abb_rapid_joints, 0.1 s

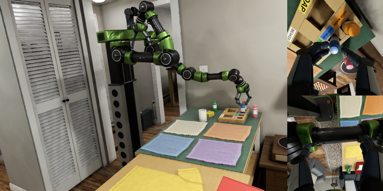R joints 2 77 131 1 112 -2, 261 -208 1442, 0 0 -100, 100 0 0, 126, tips 0 -75 146, 12 74 147, -12 74 147. L joints 1 50 43 -25 -62 -138, 789 290 923, -2 -2 -100, 79 61 -3, 31, tips 0 25 145, 12 -24 146, -12 -24 146. Torso joints 648. Base. Camera 1072 -1461 1437, -54 81 -22, 84 53 -12
T_ROB_R: MoveAbsJ [2.0,76.8,131.3,0.9,112.0,-1.6], vmax, fine, tool0;
T_ROB_R: g_MoveTo 126.1;
T_ROB_R: Set_thumb [0.0,-74.9,145.6];
T_ROB_R: Set_index [11.5,73.6,146.7];
T_ROB_R: Set_middle [-11.5,73.6,146.7];
T_ROB_L: MoveAbsJ [1.3,49.6,42.8,-25.2,-61.7,-137.8], vmax, fine, tool0;
T_ROB_L: g_MoveTo 31.3;
T_ROB_L: Set_thumb [0.0,24.6,145.0];
T_ROB_L: Set_index [11.5,-23.6,146.4];
T_ROB_L: Set_middle [-11.5,-24.0,146.2];
Set_torso [647.7];
Set_base [0.0,0.0,0.0];

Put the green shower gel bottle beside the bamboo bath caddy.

T_ROB_L: MoveAbsJ [1.3,49.4,43.2,-25.2,-61.9,-137.9], vmax, fine, tool0;
T_ROB_L: g_MoveTo 31.5;
T_ROB_L: Set_thumb [0.0,24.2,144.9];
T_ROB_L: Set_index [11.5,-23.9,146.3];
T_ROB_L: Set_middle [-11.5,-23.3,146.1];
Set_base [-0.1,0.0,0.0];
